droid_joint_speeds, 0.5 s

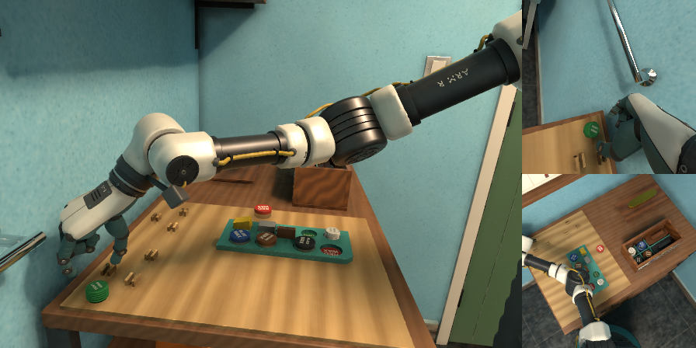R joints 19 53 61 39 -51 -7, 439 -711 72, -8 -24 -97, 96 -29 0, 31, tips 15 15 124, 15 78 125, 6 43 74, -10 40 66, -21 39 60. Torso joints 385. Base. Camera 680 -229 395, -77 -55 -32, -59 81 5

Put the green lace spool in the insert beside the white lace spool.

[0.07, -0.09, -0.16, -0.04, 0.09, -0.09, 0.68, 0.000, 0.000, 0.000, 0.000, 0.000, 0.000, 0.000, 0.000, 0.000, 0.000, 0.000, 0.000, 0.000, 0.000, 0.000, 0.000, 0.000, 0.000, 0.000]
